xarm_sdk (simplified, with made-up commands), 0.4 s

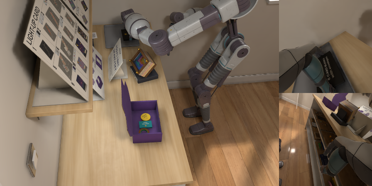R 295 -141 732, 1 1 -100, 67 75 1, 43, tips 22 26 153, 30 90 155, 5 90 155. L 581 -296 819, 0 -2 -100, -1 100 -2, 119, tips 22 20 148, 30 -136 151, 6 -136 152. Base. Camera 854 1568 2063, -13 -69 -71, -98 18 1
right.set_servo_cartesian([295.3, -141.2, 731.6, 179.4, 0.0, 138.2])
right.set_gripper_position(308)
right.move_thumb(21.6, 26.3, 152.9)
right.move_index(30.2, 90.1, 154.9)
right.move_middle(5.3, 89.7, 154.6)
left.set_servo_cartesian([580.8, -295.8, 819.5, -179.0, 0.1, -179.6])
left.set_gripper_position(850)
left.move_thumb(21.7, 19.9, 147.5)
left.move_index(30.1, -135.7, 151.2)
left.move_middle(5.6, -136.3, 151.8)
base.move(0.0, 0.0, 0.0)

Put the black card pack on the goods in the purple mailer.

right.set_servo_cartesian([295.7, -141.2, 731.6, 179.4, 0.0, 138.2])
right.move_thumb(21.7, 26.8, 152.9)
right.move_index(30.2, 90.3, 154.9)
right.move_middle(5.3, 89.8, 154.6)
left.set_servo_cartesian([581.2, -293.9, 833.4, -180.2, -0.1, -179.6])
left.move_thumb(20.9, 10.2, 149.8)
left.move_index(29.3, -122.7, 155.1)
left.move_middle(5.7, -127.4, 153.8)
